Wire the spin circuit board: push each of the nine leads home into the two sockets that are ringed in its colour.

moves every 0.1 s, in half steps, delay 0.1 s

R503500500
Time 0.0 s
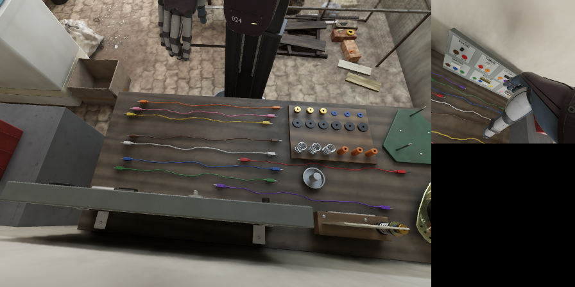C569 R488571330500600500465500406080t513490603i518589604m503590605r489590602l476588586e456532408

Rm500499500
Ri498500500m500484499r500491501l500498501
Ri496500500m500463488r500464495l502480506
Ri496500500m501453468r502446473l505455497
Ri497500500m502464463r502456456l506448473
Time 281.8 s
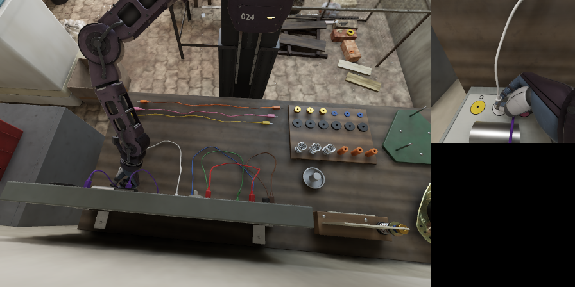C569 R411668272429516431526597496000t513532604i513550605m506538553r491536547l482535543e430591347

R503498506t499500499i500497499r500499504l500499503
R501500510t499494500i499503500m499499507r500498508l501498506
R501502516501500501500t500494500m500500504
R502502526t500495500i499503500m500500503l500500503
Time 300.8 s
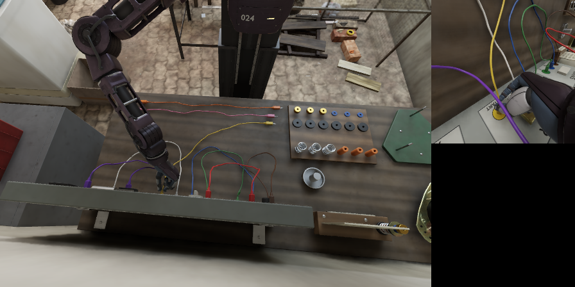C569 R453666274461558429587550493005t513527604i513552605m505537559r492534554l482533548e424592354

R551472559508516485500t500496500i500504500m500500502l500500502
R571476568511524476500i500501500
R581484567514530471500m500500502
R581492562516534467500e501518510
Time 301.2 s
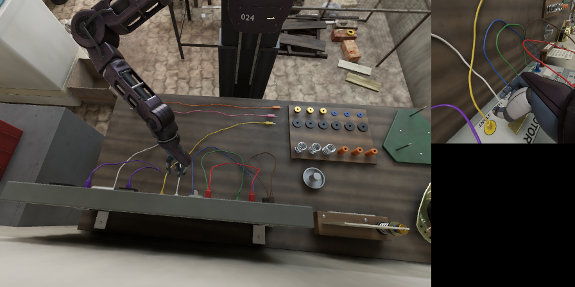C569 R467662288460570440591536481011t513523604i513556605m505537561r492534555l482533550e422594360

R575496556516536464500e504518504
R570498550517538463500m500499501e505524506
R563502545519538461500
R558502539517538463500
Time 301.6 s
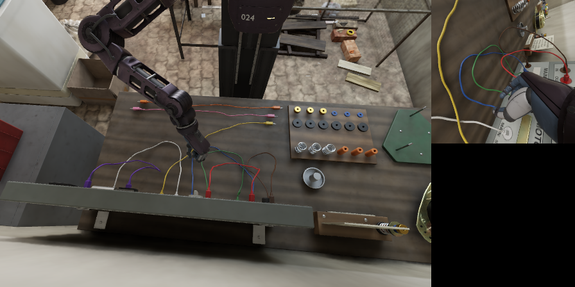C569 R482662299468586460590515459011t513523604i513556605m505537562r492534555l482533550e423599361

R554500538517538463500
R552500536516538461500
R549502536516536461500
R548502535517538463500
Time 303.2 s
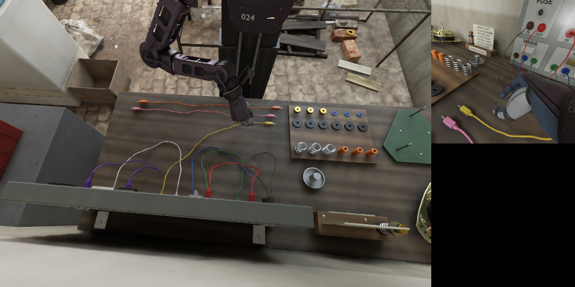C569 R534667338556583497499497400011t513523604i513556605m505536562r492534555l482533550e448639391

R546542523506514486500
R527536508503508492500
R513526502
R506514500
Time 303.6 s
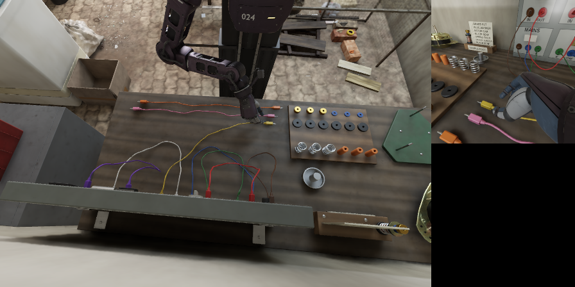C569 R540674341561579495492500400011t513523604i513556605m505536562r492534555l482533550e455643398

hold
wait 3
R503500497
R502500496
hold
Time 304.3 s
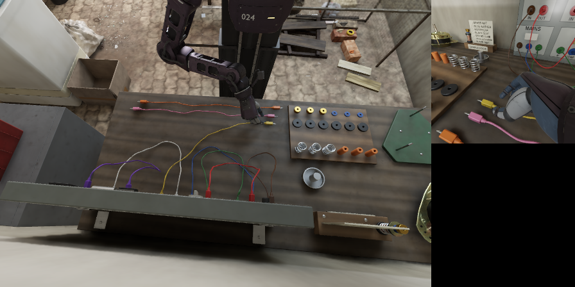C569 R541675341561579495492500400011t513523604i513556605m505536562r492534555l482533550e455643397

R500500497
hold
hold
R510506499
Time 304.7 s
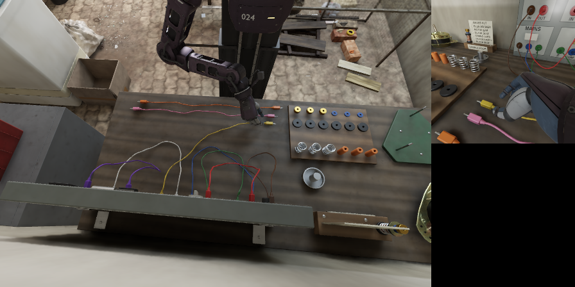C569 R540675340561579495492500400011t513523604i513556605m505536562r492534555l482533550e455643397

R518512499500500503500
R526520498500500506500
R529524496501502507500
R521524497501502507500e524510491
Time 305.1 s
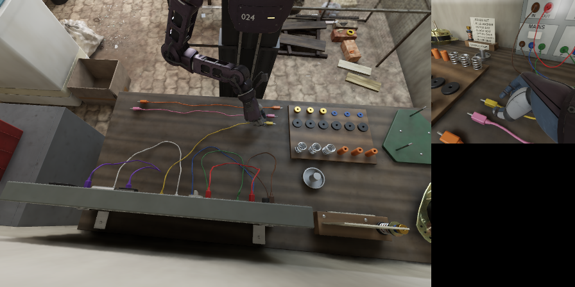C569 R545679340558581495492500400011t513523604i513556605m505536562r492534555l482533550e461645397

R513522499t500504500i500496500
R506518500
R503512500t500504500i500495500
Rt499504500i500495500
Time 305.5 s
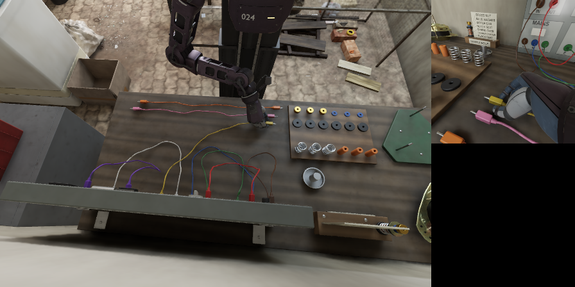C569 R546682340558582495492499400007t514525604i513554606m505536562r492534555l482533550e463646396

Rt499504500i500494500
Rt499504500i501493500
R501510501t499504500i501493500
R503504503t499505500i501491499
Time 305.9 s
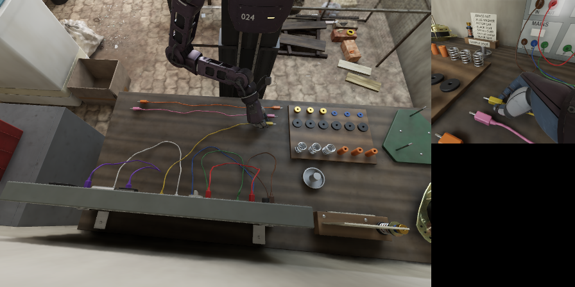C569 R546681339558582494491499400002t514528605i514550607m505536562r492534555l482533550e463646396

R503494503t499503499i500493498
R503476500t499506498i501489496m500500498r500500499l500500499
R501460499t500509496i501490496m500500497r500500497l501500498
R500460500t501508497i501496498
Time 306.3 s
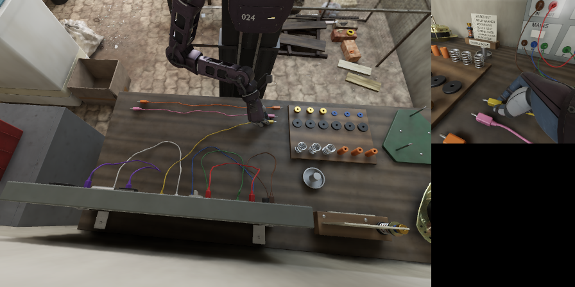C569 R546677340557582495491500400002t513526605i514545606m505536561r492534554l482533549e463646396

R501470499t501508498i500498499m500500497l501500498
Ri500498498r500500498l500500498
R503496500t501509498
hold
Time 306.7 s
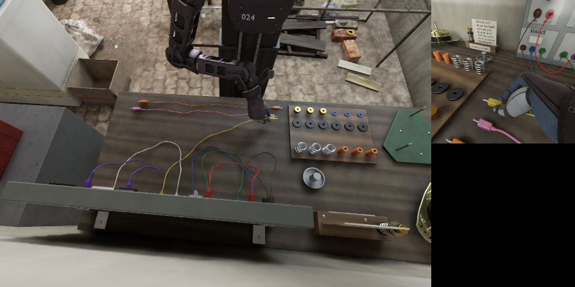C569 R546673340557582495491500400002t513527605i513548606m505536558r492534552l482533547e463646395

hold
R508496488t501508498i501493498l500501499
R511490474t502511497i502490497m500500498r499501498
R496480457501504499500i502489497l500501498e500500465
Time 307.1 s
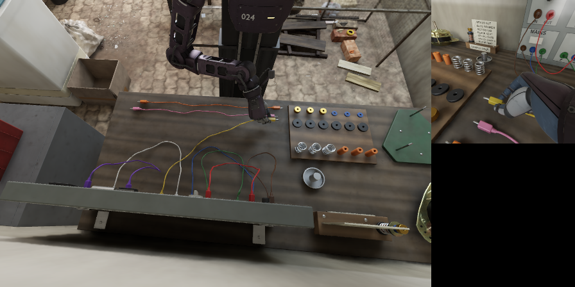C569 R547672337557582495491500400001t513529605i513549606m505536557r492534551l482534546e464646393

R468472448503510497500i502489496m500500497r500500498e482492462
R434470452504514496500r500501498l500501498e456482478
R411472465504516496500e435472497
R402476476503518494500t500511496m500501498e426464511
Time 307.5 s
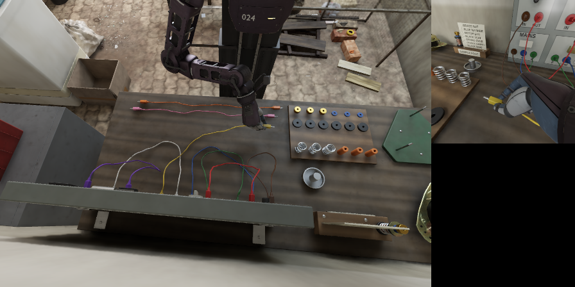C569 R535666328559581492482503402001t514529605i514548606m505537555r492535548l482535544e455643389

R397478483503522494500e423458519
R397480486506524495500
R397482486507526493500t501511496i502488496r500501499l500500499
R397484486506530492500t501510497
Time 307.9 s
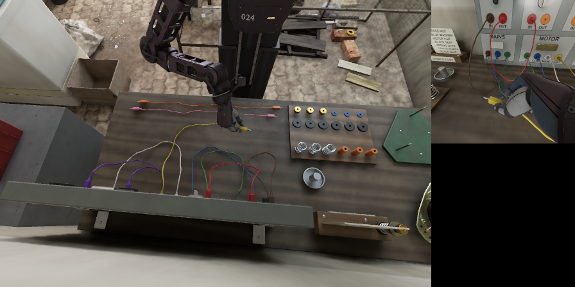C569 R512661324561578485466508406001t514529604i514548606m505538553r492536548l482535543e439633393

R397486488506532492500i501489496e439442531
R396488490508536490500e442438529
R396490490509538489500
R394492488509540489500
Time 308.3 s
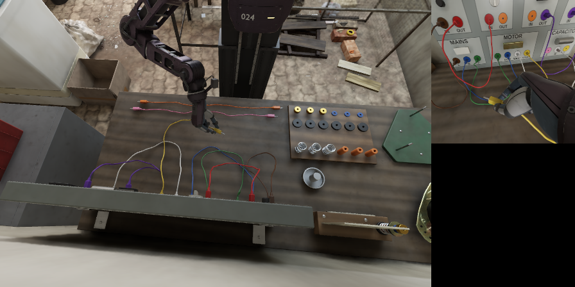C569 R489658321561574473444517419001t514529604i513548606m505538553r492536547l482535543e427620400

R394494488510542491500
R397496488510544491500t501512496i502488496
R397496488509544489500t502514495i503486495e470442511
R397498488510544488500t502516494i503484494
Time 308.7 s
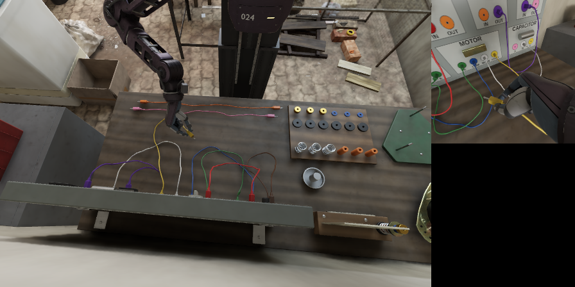C569 R466657319557572460424528442001t514529604i514548606m505538553r492536547l482535543e420608404

R394502488510542488500t501514495i502486495
R394504488509542489500t501510497i500489496
R397504488509540492500
R399506487509538492500e486464491
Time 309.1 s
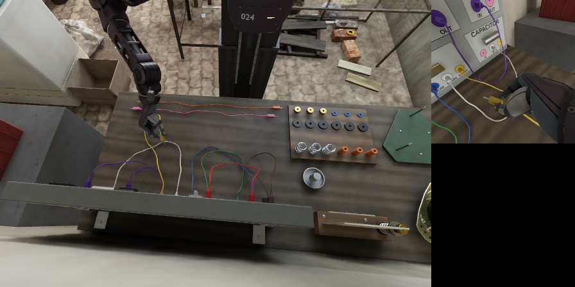C569 R443658316549570448413538469001t514529604i513548606m505538553r492536547l482535543e416598404

R396508484509534492500t501513496i502487495
R398510480507530493500t501510496i502489496
R399510473507528493500
R402512465506526495500t501511496i502488496
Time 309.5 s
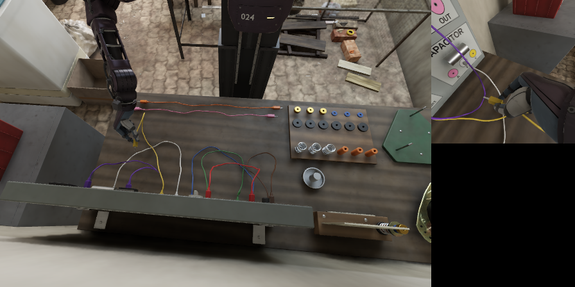C569 R420660311541570442411545492001t514529604i513548606m505538553r492536547l482535543e414594401

R407512455506524495500t501514496i502486495
R416514441504520496500t502516495i503484494
R431514428504518496500t502518493i504482492
R451516414504516496500t502519492i504479491
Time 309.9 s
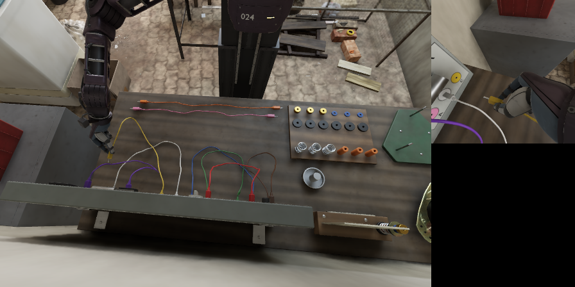C569 R401663299535571438413549508001t514530604i513548606m505538553r492536547l482535543e418605390

R471516410503512497500t502521491i505477489
R488514416503508500500
R497510432
R502506455500500503500i504478490
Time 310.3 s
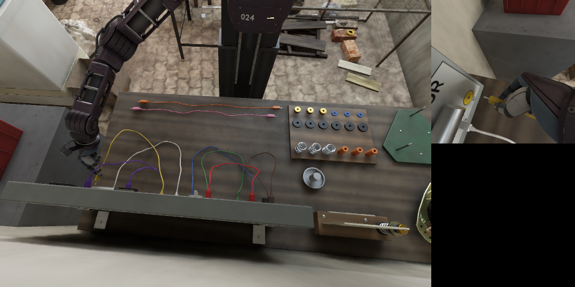C569 R396666282532571438415551514000t514530604i513548606m505538553r492536547l482535543e427613369

R503502473
R502500487t501518493i504481492
Rt500511496i502487495m500500499
Rt500509497i502489496
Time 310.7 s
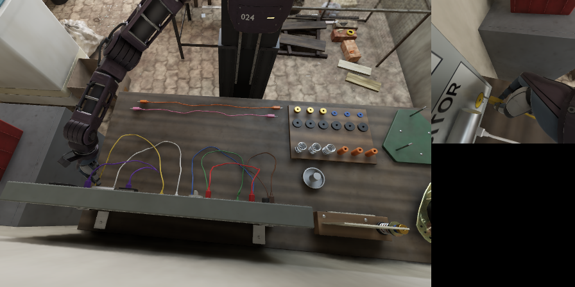C569 R396666278532571438415551514000t514530604i513548606m505538553r492536547l482535543e429613364

hold
hold
hold
R503498503
R504496504
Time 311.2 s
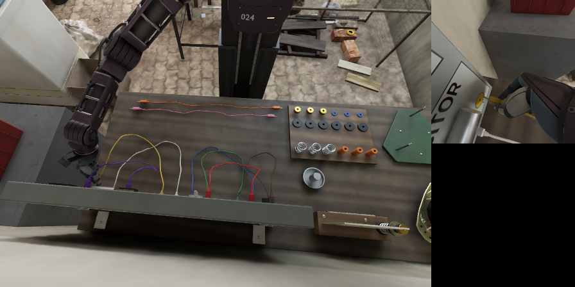C569 R396666278532571438415550514001t514529604i513548606m505538552r492536547l482535543e429613365

hold
hold
R501498501
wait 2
R504502499500494500500
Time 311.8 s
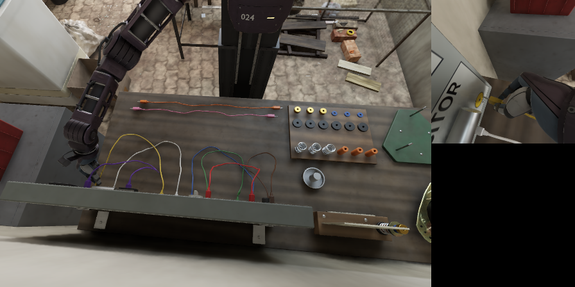C569 R396666278532571438415550514001t514529604i513548606m505538552r492536547l482535543e429613365

R504504496499490501500
R505504493499488501500
R503504494500490500500
R504502496
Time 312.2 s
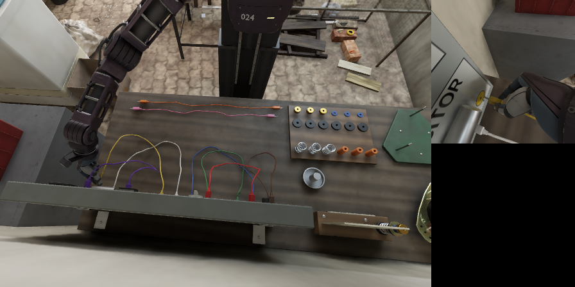C569 R397667277536571440414550508001t514529604i513548606m505538552r492536547l482535543e430613363

hold
hold
hold
R504498499503500500500
R506498497506500500500
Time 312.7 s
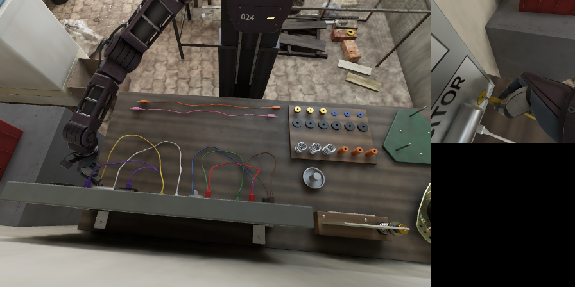C569 R397668277537571440414550507001t514529604i513548606m505538552r492536547l482535543e430613362

R504498496506500500500
R503498494
R502496490
R500496489
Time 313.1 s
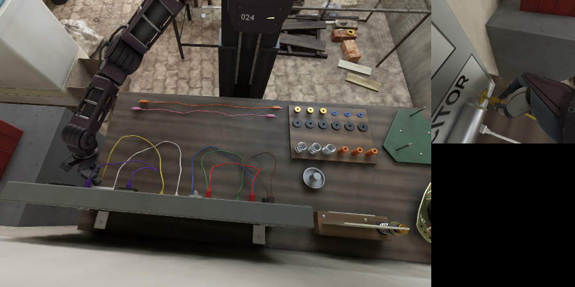C569 R398668275537573443414550508001t514529604i513548606m505538552r492536547l482535543e431612359

R503498489
R503496486t500511497i502488496
Rt500513496i502485495
Rt501515494i503483493
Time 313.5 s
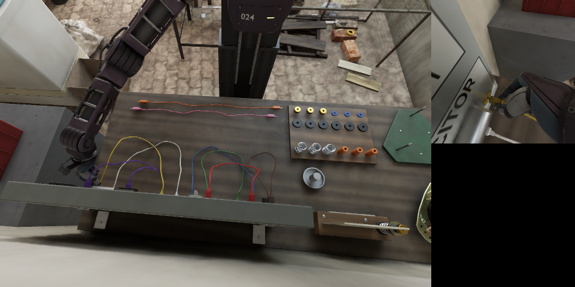C569 R397667273537573443414550509001t513530604i513549606m505538552r492536547l482535543e432611356

Rt503517494i504480492
Rt503519492i504478490
Rt502515494i503483493
R504498502t501505498i501494498
R503498506t500499500i500501500
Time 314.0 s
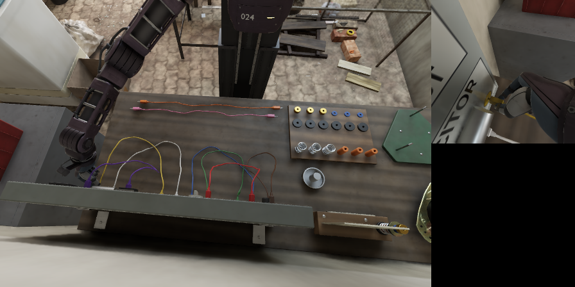C569 R397667273537573443414550509000t512530604i513549606m505538552r492536547l482535543e432611357

R502500509497500500500t500497500i500503500
R504502513t499496500i499504500
R505504520496500501500
R506504524493500501500i499504500m500500501r500500501l500500501
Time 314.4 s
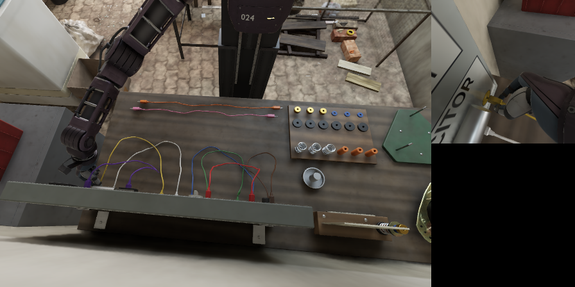C569 R398668275537572442414550508005t513526604i513552606m505538552r492536547l482535543e431613361

R505502517t500500501i500501499m500498503r500498503l500499503
Rm500499506r500497504l501498503
Rm500500504r500499504l501499504
Ri500499500m500501506r500500503
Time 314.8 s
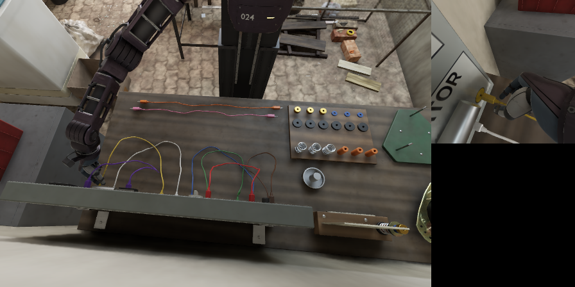C569 R398668278537571440414550506006t512526605i513554605m505536556r492534550l482533545e430614364

Rt500507499i500495500m500500506r500500505l500500504
R501496501
R501496499t500506500i501494500m500500502
Rt501504500i501495500
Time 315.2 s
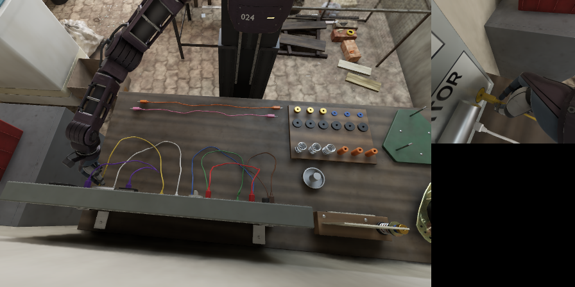C569 R398668277537571440414550506000t512531604i513550606m505536562r492534555l482533550e430614364

R503498500t501504500i501495500
R503498500t500501499i500497499
R503498497t501507498i501492498m500500499r500500498l500500499
R503498494t501509497i501491497m500500497l501500498
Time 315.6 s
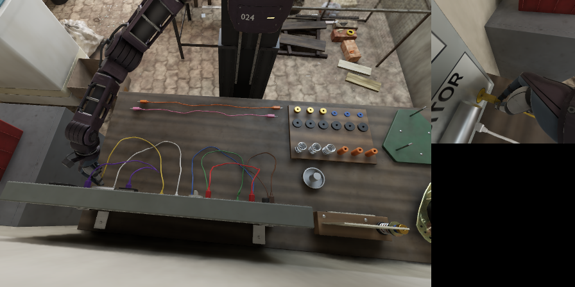C569 R398668277537571440414550507000t512532605i513547606m505536562r492534556l482533550e430614364

R505496490r500500497
R505496485i502491497m500500497l501500498
R505496482m500500497r500500498l500500498
R504496483r500500498l500500498
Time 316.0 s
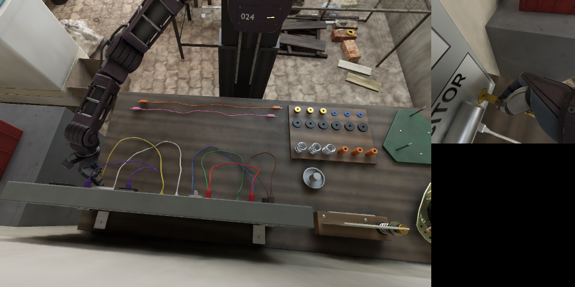C569 R398668276536571440414550507000t511533604i514547606m505536559r492534553l483533547e431613361

R502496485m500500497r500500498l500500498
R502498487
R505500487m500500498r500500498l500501498
R508498488
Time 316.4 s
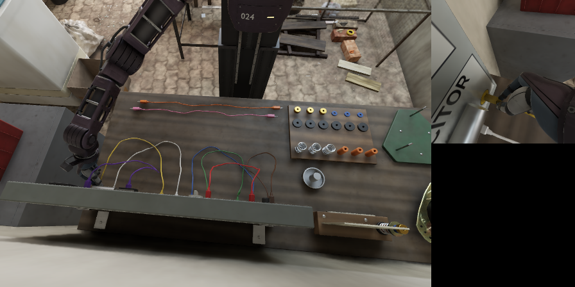C569 R398668275536571440414550507000t510533604i514547606m506537556r492534551l482533545e432613360

R509496486
hold
Rm500501499r500501499
hold
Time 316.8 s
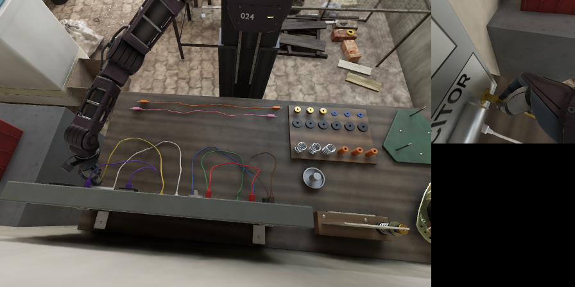C569 R398668275536571440414550507000t510534604i514547606m506537554r492534549l482534544e432613360

hold
R504496496
R501496504
R498498507
R500496508r499501500
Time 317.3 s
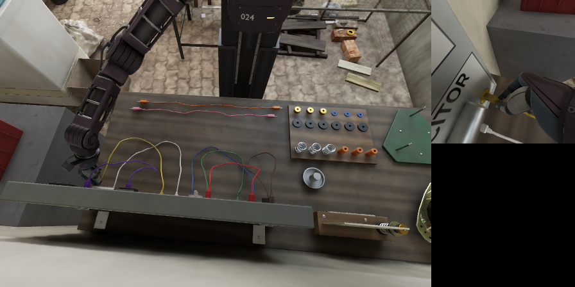C569 R398668275537571440414550507000t511534604i514547606m506538554r492535549l482534544e431613362

R501496507t502504499i500495498m500499502r500500501l500500501
R500496508t501496500i499503499m500500505r500498502l501498502
R499490517t500490500i498508499r500499505l500500504
R496484528t500490500i499509500m500500504r500500504l500499503e477492534
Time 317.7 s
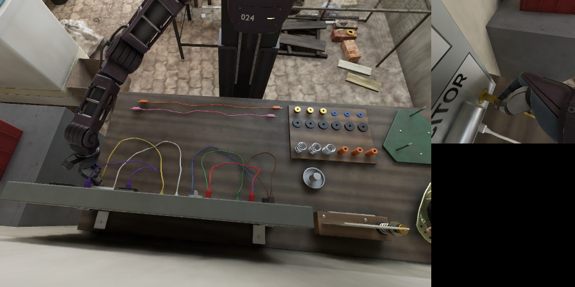C569 R397667277537571440414550507001t513530605i513549605m506537558r492533551l482533546e429613364

R492474551499498501500i499507500r500500503e463484561
R493464572499496501500t500497500m500500502r500500502l500500501e454472586
R506460587497492503500r500500502l500500501
R529462590497488503500m500500502l500500501
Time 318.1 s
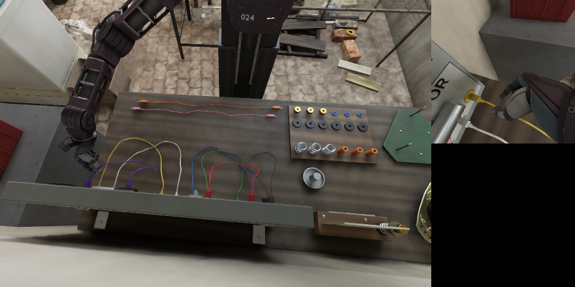C569 R396661291537571440413549504011t513523605i513556605m506537561r492534555l482533548e420608381

R554470583497484503500l500500501
R576480574496482504500l500500501
R591490561496480504500
R600498550496478504500
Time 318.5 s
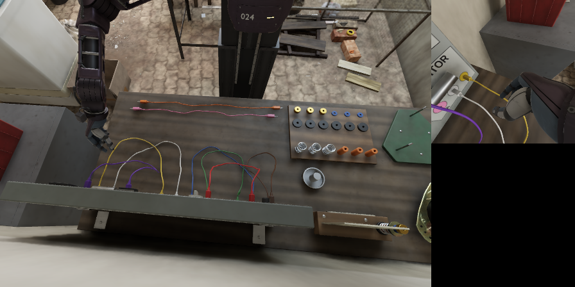C569 R410656307541571442411545492011t512523605i513556605m506537562r492534555l482533550e413592398

R603502541494476503500
R602504537493474504500e500492524
R602508534493472507500e506516527
R603510530491470508500
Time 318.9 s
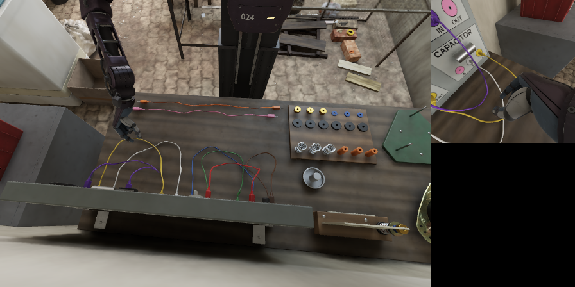C569 R432658316549570448413541473011t512523605i512556605m506537562r492534555l482533550e413590403

R604508527491466508500
R602508526491464508500
R604510527491464508500
R604510527490462509500e518540514
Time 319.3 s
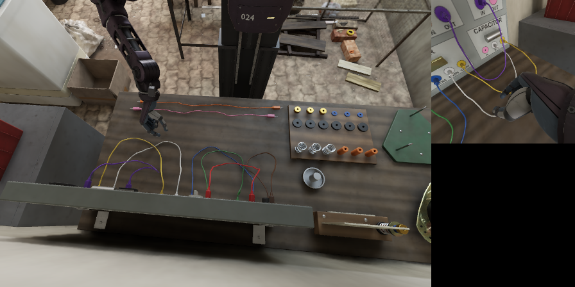C569 R455659322556570456420533449011t512523605i513556605m506537562r492534555l482533550e417600409

R604510527490460509500e518538508
R604510527490460509500e522542507
R602510526490462509500e527548505
R604510527490462509500e528548501
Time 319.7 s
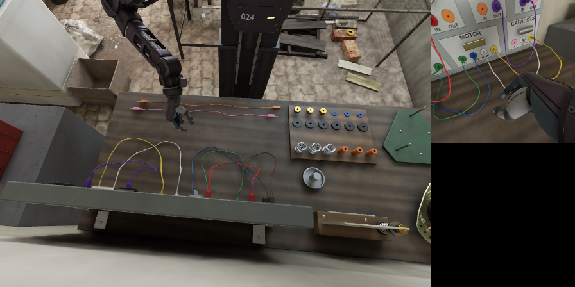C569 R477662328562572468436522426011t512523605i512556605m506537562r492534555l482533550e423610410

R604508527491462508500e531550499
R604508527491462508500e536550497
R604510527491466508500e541554495
R604510527491468508500e544554492
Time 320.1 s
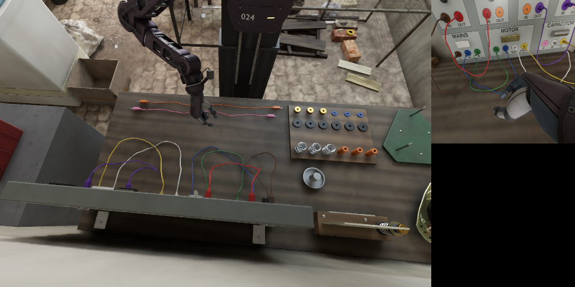C569 R499664335564574480457512410011t512523605i512556605m506537562r492534555l482533550e431622410

R604508527493470507500
R605508529494472505500
R605510529494476505500
R602512529494478505500
